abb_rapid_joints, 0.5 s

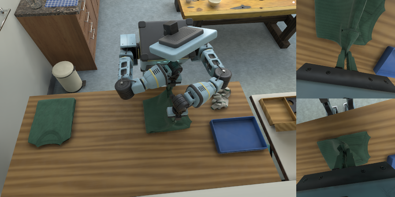R joints 126 10 -77 119 103 -99 111, 318 11 195, 0 -1 -100, -1 100 -1, 8. L joints 132 9 -91 75 102 -94 66, 543 2 194, -1 0 -100, 0 100 0, 8. Torso joints 372. Base. Camera 936 -206 1172, -49 5 -87, 10 100 1
T_ROB_R: MoveAbsJ [126.2,9.7,-76.8,119.2,102.9,-99.5,110.9], vmax, fine, tool0;
T_ROB_R: g_MoveTo 8.3;
T_ROB_L: MoveAbsJ [132.1,8.6,-91.0,74.9,102.3,-94.1,66.5], vmax, fine, tool0;
T_ROB_L: g_MoveTo 8.1;
Set_torso [371.8];
Set_base [0.0,0.0,0.0];

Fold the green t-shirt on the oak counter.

T_ROB_R: MoveAbsJ [124.2,1.6,-83.3,112.7,98.8,-99.4,111.5], vmax, fine, tool0;
T_ROB_R: g_MoveTo 4.6;
T_ROB_L: MoveAbsJ [127.0,17.2,-90.8,83.6,99.2,-87.8,66.5], vmax, fine, tool0;
T_ROB_L: g_MoveTo 4.9;
